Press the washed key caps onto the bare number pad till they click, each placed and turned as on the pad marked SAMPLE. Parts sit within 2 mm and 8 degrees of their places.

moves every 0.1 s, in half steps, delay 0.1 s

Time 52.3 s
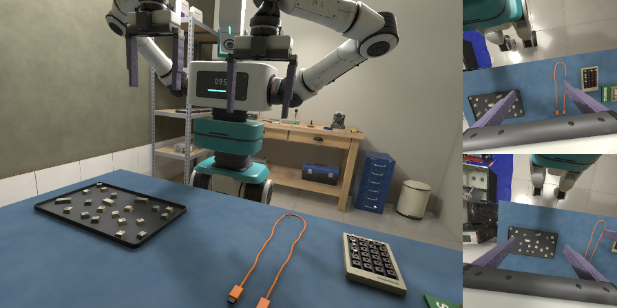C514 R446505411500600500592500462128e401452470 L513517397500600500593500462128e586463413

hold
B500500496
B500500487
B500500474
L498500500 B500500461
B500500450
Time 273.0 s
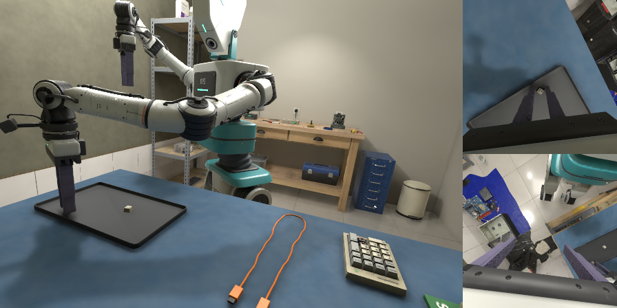C514 R393505495500600500551500414128e396456568 L403581380500600500431500572028e478521387

hold
hold
hold
L500498500
L500484500
L503470501
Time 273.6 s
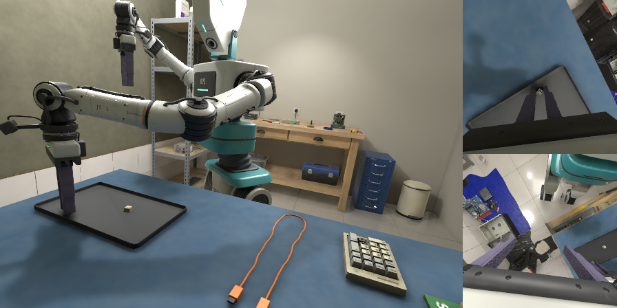C514 R393505495500600500551500414128e396456568 L403581380500600500431500572020e478521387

L522472498500490500500
L548480493500478500500
L577486491500464500500
L600488489502452499500
L616490488502446499500e607504460
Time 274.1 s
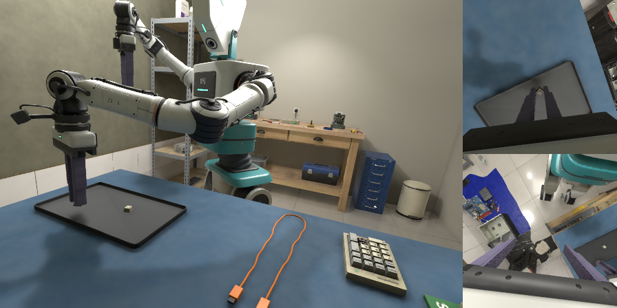C514 R393505495500600500551500414128e396456568 L413575379499600499420500560020e487521382

L622490487503442498500
L625492487503440498500
L625494487503440498500
L625494487501440497500
L625496487501440497500
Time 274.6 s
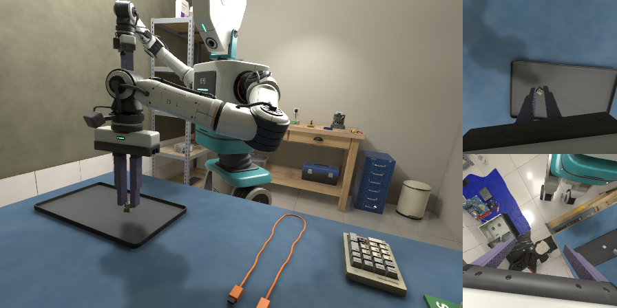C514 R393505495500600500551500414128e396456568 L445572376499600500401499510020e520521374

L625498487503440498500
L626498486503440498500
L625496487502440499500
L625496487500440500500
L625498487502440499500e592374567
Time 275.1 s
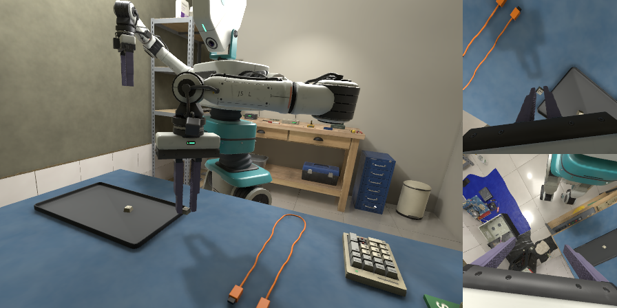C514 R393505495500600500551500414128e396456568 L480571372500600499411499455020e555501379

L624498486502440499500e577390577
L622498484500440500500e563408581
L624500486500440500500e552424583
L625502487502442499500
L625502487502442499500
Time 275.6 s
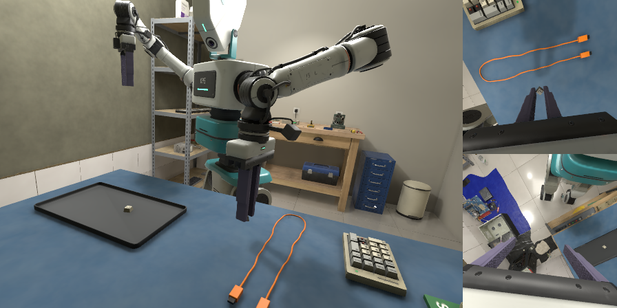C514 R393505495500600500551500414128e396456568 L513571369499600500449499414020e575472400

L625502485502440499500
L624502486499440498500
L624504486499442498500
L622506487501444497500
L615506487502450499500
